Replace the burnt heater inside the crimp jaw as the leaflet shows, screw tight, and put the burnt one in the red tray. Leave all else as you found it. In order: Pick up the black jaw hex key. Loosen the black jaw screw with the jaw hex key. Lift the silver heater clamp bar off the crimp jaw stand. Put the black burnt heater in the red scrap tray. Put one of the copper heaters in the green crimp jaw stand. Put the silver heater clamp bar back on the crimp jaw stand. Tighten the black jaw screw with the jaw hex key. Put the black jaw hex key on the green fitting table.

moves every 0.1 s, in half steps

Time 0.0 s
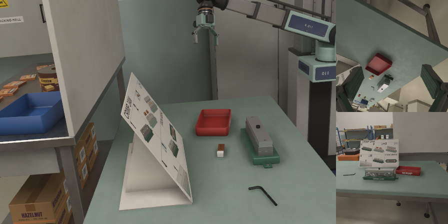C519 R532575676493592461588524541096e559531703

R500500500500500500493
R502502490500494502500
R504504474501486506486
R510508445502470512500
R518512412505452521493
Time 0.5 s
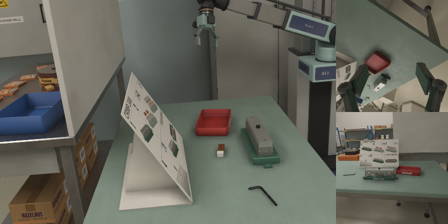C519 R533576671493592461583527549079e559532700

R525516378506434527500
R528520355507420533493
R530522341509412536500
R531522335508408538493
R534522333508408538500
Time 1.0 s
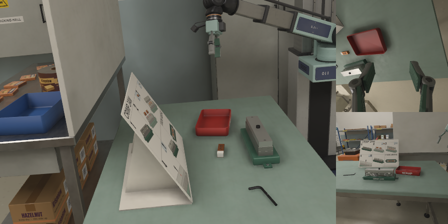C519 R539580641493593463535537586062e564535675

R533522335508408538493
R533522335508408538500
R531524335508408538492
R532524333507406535500
R534524333507406535493
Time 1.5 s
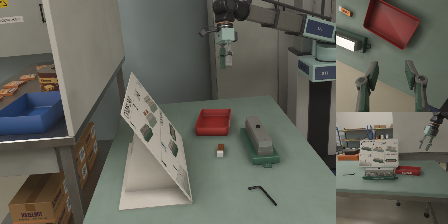C519 R545585607493593464466532588044e568538645

R534522333507406535500
R534522333509406536493
R534524333509406536500
R531522335509406536493
R533522335507406535500
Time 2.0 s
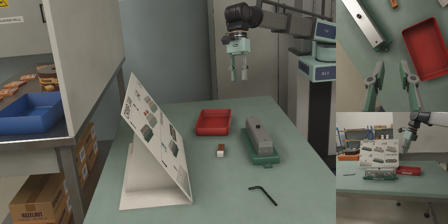C519 R552589574493594465413512548027e573542613

R531524335507408535500
R531522339507410533500
R529520349507416531500
R525516376506430527500
R518514408503448521500
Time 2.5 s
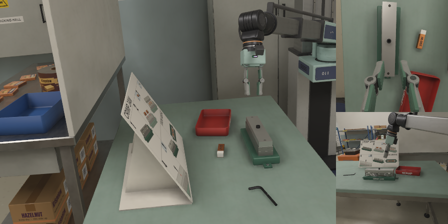C519 R558593543493594466401489492027e577545584

R513508443502466512500
hold
hold
R500500498
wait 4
R502500500 B500499500
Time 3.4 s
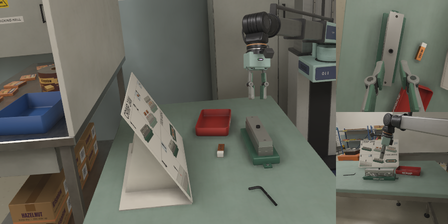C519 R559594538493594466403486481027e578546577

R504500501 B500498500
R506500501 B500497500
R508500499 B500497500
R510500500 B500496500
R510500500 B500496500
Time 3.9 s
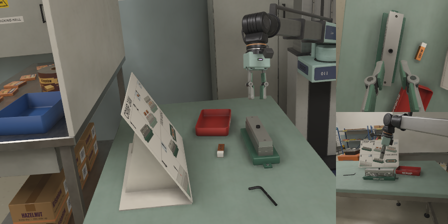C519 R559594538493594466403486481027e578546577

R512500500 B500495500
R514500500 B500494500
R516500498 B500493500
R518500499 B500493500
R520500499 B500492500
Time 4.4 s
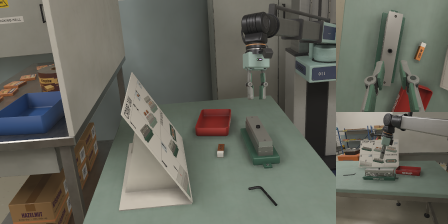C519 R559594538493594466403486481027e577546577

R522500499 B500492500
R522500499 B500491500
R524500500 B500491500
R524500500 B500490500
R526500500 B499489500
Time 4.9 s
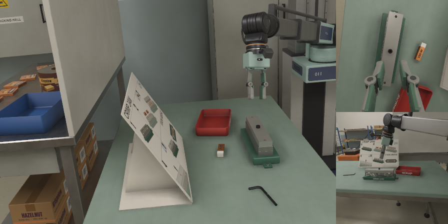C519 R559594538493594466403486481027e577546577

R528500500 B499488500
R530500501 B500488500
R533502499 B501488500
R535500499 B500487501
R535500499 B499486500
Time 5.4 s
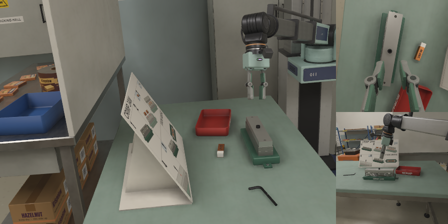C519 R559594538493594466403486481027e576546578

R535498499 B500486500
R536500500 B500486500
R539500498 B500486500
R538498502 B500485500
R541502496 B500484500
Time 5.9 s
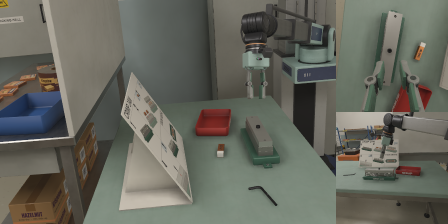C519 R558594538493594466403486481027e576546578

R540500500 B500484501
R540500500 B500484500
R543500498 B499484500
R543500498 B499483500
R545500499 B500483500
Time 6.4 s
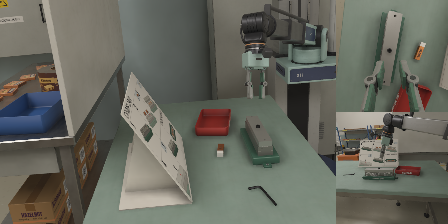C519 R558594538493594466403486481027e575546578

R545502499 B500482500
R544500501 B500482500
R546500501 B500482500
R547502497 B500483500
R547500499 B500482500
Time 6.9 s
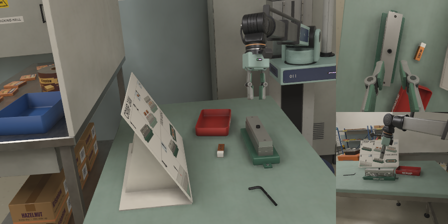C519 R558594538493594466403486481027e574546579

R547500499 B500482500
R547500499 B499482501
R549500499 B499482501
R547498499 B500482500
R545500499 B500482500
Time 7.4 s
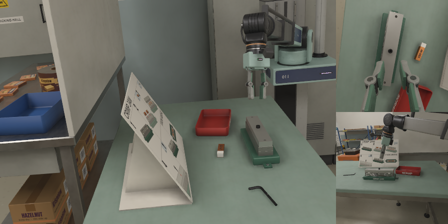C519 R559594538493594466403486481027e573546579

R547500499 B500482500
R548500501 B500481500
R547502499 B500482500
R547498499 B500482500
R549498499 B499482500
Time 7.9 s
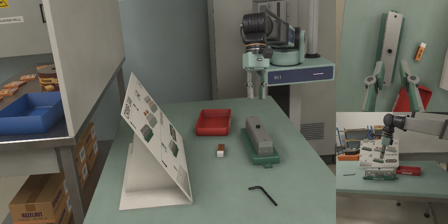C519 R559594538493594466403486481027e572547579

R545500499 B499482500
R544500501 B500483500
R547502497 B500483500
R545500499 B500483500
R542498500 B500483500
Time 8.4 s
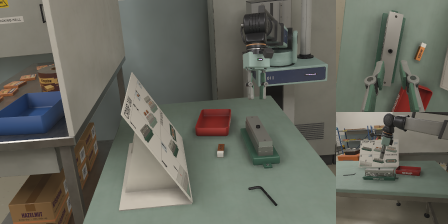C519 R559594538493594466403486481027e571547580

R543500498 B500484500
R542500500 B500484501
R540500500 B500484501
R538500500 B499484500
R538500500 B499485500
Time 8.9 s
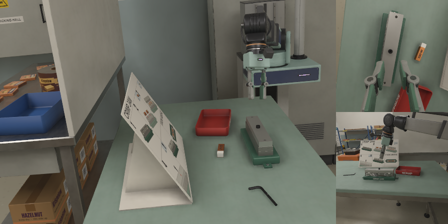C519 R559594538493594466403486481027e570547580

R538500500 B500486500
R539502498 B500486500
R536500500 B500486500
R535498499 B500487500
R535500497 B500487500
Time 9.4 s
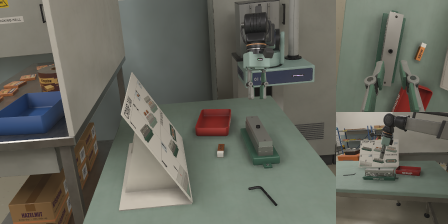C519 R559594538493594466403486480027e570547581

R532500501 B500488500
R530502501 B500488500
R530500501 B500489500
R529500498 B500489500
R527500498 B499490500
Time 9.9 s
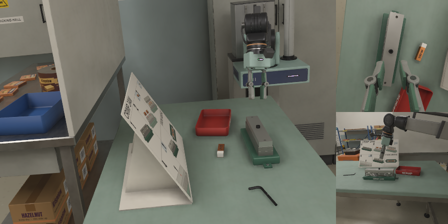C519 R559594538493594466403486480027e569547581

R524500500 B499491500
R522500501 B500491500
R522502499 B501492500
R520500499 B500492500
R520500499 B499493500
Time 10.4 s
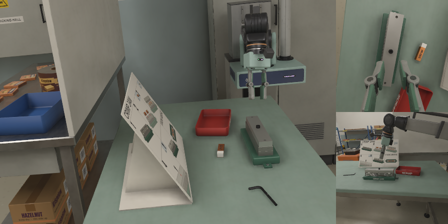C519 R559594538493594466403486480027e569547581

R518498501 B500494500
R514500500 B500495500
R514500500 B500495500
R510498502 B500495500
R510502498 B500496500
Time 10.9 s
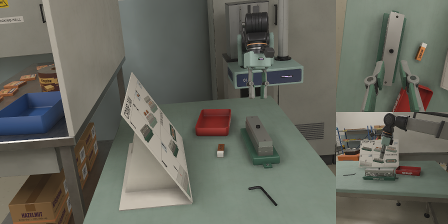C519 R560594538493594466403486480027e569547581

B500497500
R506500499
R504500501 B500499500
R504500501
hold
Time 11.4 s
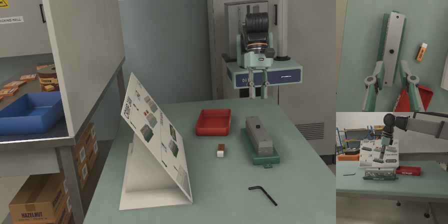C519 R560594538493594466403486480027e569547581

hold
R498504486500500500497
R493508467
R488516433498500500495
R482522404498500500496
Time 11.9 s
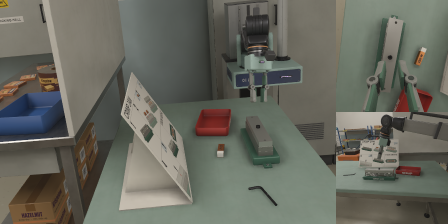C519 R559596532493594466403486480021e568548577

R479528375496500499500
R475534357
R475540348496500499500
R475542346496500497500
R475548346497500493500
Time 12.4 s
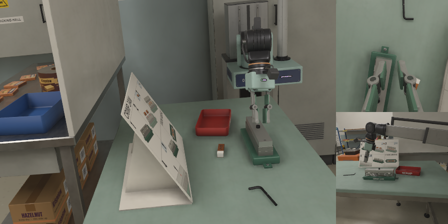C519 R554603503494593464403486481020e563553551

R475552346498498490500
R475556348496498485500
R476558353496496483500
R476562363496498483500
R480570380498498486500
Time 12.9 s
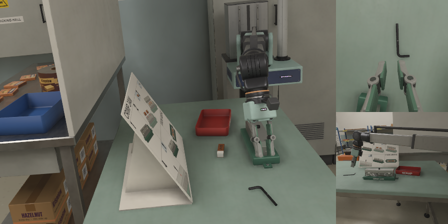C519 R549615473504593463402496479020e553563521

R484576408498498490500
R489578438499498492500
R495566467
R498550486
R501530496
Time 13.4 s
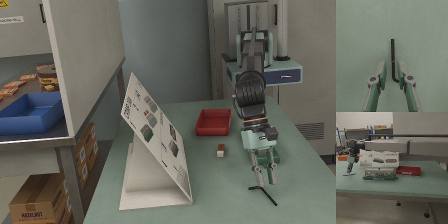C519 R548628462509592462402500478020e548576508

hold
hold
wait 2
R500502500
R498506498500502500500
R497510495
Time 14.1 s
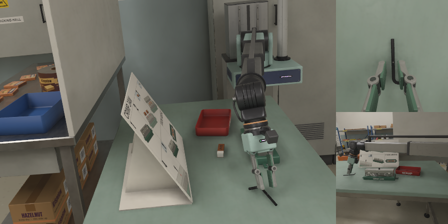C519 R547630462508592462402500479020e548578508

R497512495
R498514498
R498514500
R500516500
R500516500
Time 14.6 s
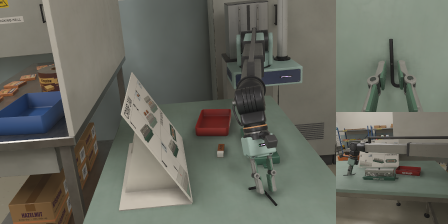C519 R547632462508592462402500479020e548580508

R500516500
R500514500
R500512500
R500502500
R500502500500500500500
hold
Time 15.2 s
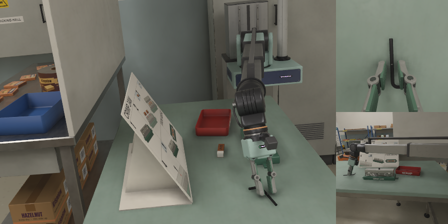C519 R547633462508592462402500479020e548582508

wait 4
R500502500500500500490
R500502500500500500490
R500502500500500500490
hold
R500502500500500500496
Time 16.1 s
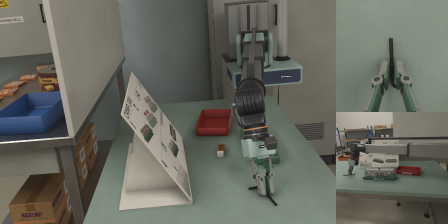C519 R547633462508592462402500479010e548582508

hold
hold
hold
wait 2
R500492500
R500478500
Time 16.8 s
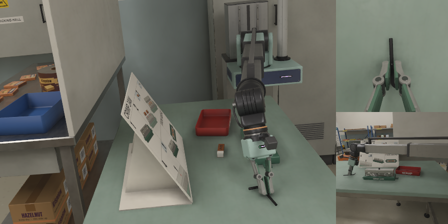C519 R547633462508592462402500479007e548582508

R500452498
R500428500
R500410500
R501398506
R503404523500502502500
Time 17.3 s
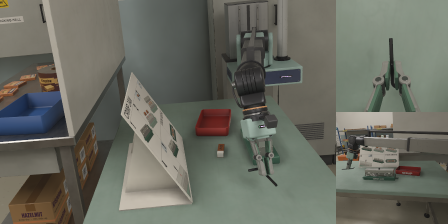C519 R547618462508592462402500479007e548569508

R506418543502504502500
R509440574501506504500
R513460599503508507500
R514476621503510509500
R516486632502512510500
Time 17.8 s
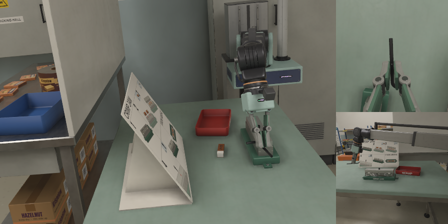C519 R549607480502593463401496484007e552558522

R515490638502512510500
R515490640503512509500
R515492640501512506500
R515496640501510504500
R517502638500510502500
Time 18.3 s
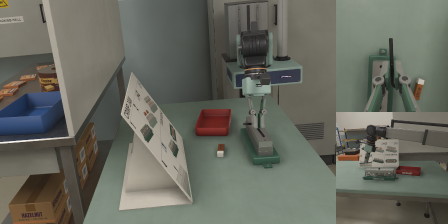C519 R552605508495593463401491492007e560557550

R517504638498508498500
R517506638499508494500
R517508640497508491500
R517508638497508491500
R518510636497508491500
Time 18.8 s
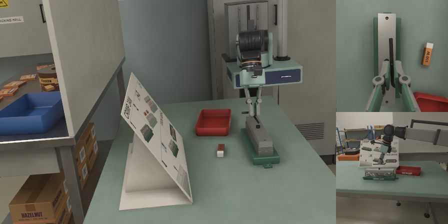C519 R556607536496592462400495498007e563559579

R517514624499508492500
R514520607499506492500
R510528578499504494500
R506534554
R504534529500502498500
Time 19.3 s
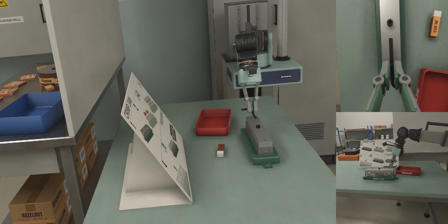C519 R558612554499592461400500502007e565563600

R502530512
R501522504
R500514500
hold
R500502500
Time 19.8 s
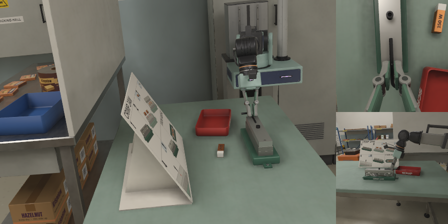C519 R558615555499592461400500502007e565567601

hold
hold
R500500500500500500505
hold
hold
hold
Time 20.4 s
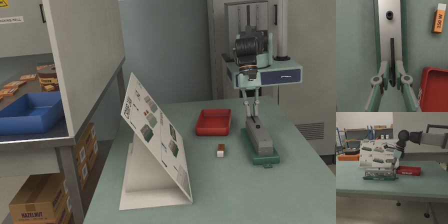C519 R558615555499592461400500502012e565567601

hold
hold
R499502504506500499500
R500502510516500498503
R501504518533500499504
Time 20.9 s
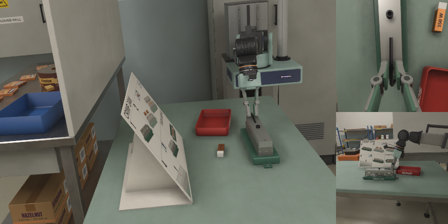C519 R558615556499593464400500502012e565566600

R501504531549500499500
R501504533557500499500
R499500530553500500500
R499504522538500500500
R500510514522500499500
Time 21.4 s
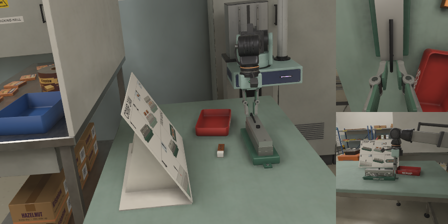C519 R558616561500600495400500502016e564563588

R501516506
R500520502
R500516500
R500510500
R500504500500500500484
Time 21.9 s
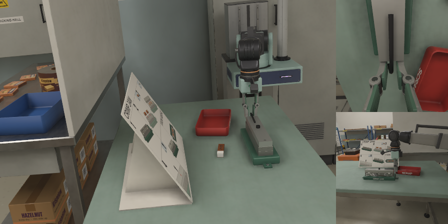C519 R558619562500600500400500502016e564566586

hold
hold
hold
hold
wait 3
R500488500
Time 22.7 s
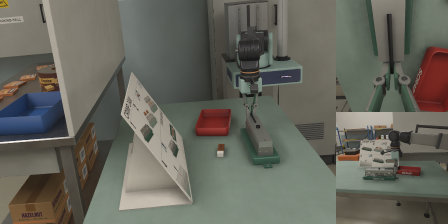C519 R558619562500600500400500502005e564566586

R500472500
R500446500
R501426496
R500422484500506500500
R499428465500516500500
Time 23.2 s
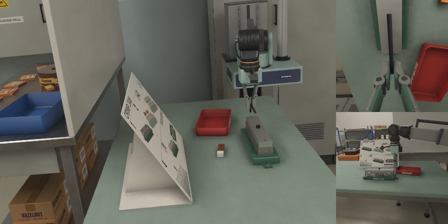C519 R558609562500600500400500503005e564557586

R497452441500528500500
R496472419500538500500
R495488402500544500500
R496496392500548500500
R494500392500548500500
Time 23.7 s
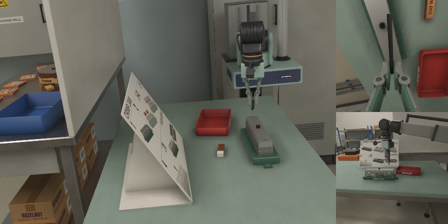C519 R558603546500600500404500528005e563551570

R495502398500546500500
R496504419500538500500
R497504441498528500500
R499504465498516500500
R498504484
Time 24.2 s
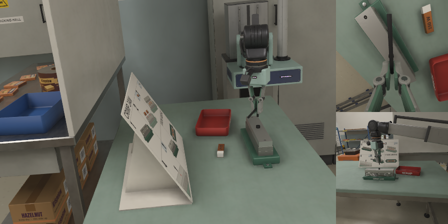C519 R557603530500600500414500551005e562551554

hold
hold
hold
R500512502
R500522502
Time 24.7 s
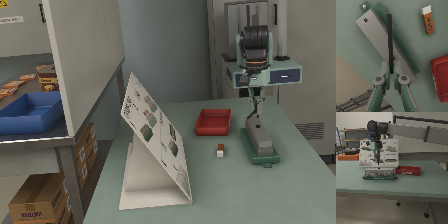C519 R557604529500600500414500552005e562552554

R500528502
R500528500
R500522500
R500518500
R500514500
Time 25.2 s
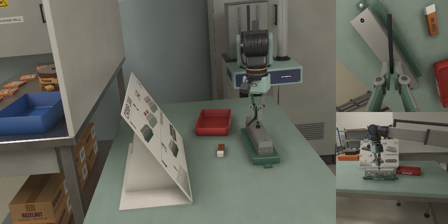C519 R557609530500600500414500552005e562556554

R500512500
hold
R500506498
hold
R502502500
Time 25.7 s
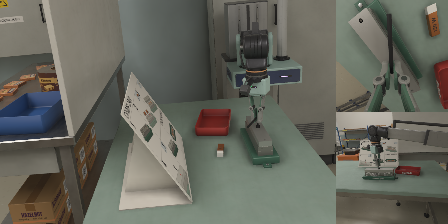C519 R557611529500600500414500552005e562558554

hold
R500502502
hold
R498502500
R500502500
R500504500
R500504500
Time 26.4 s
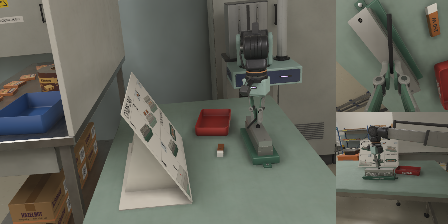C519 R557611530500600500414500552005e562558554

hold
hold
R500502500502500500540
R500502500502500500540
R500502500500500500540
R500502500500500500540
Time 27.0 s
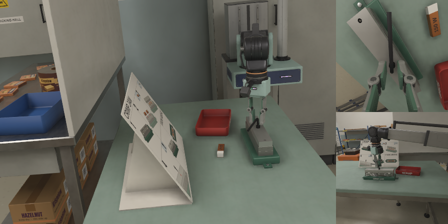C519 R557612529500600500414500552031e562559553

R500500500500500500540
R500500500500500500527
hold
hold
R501502496
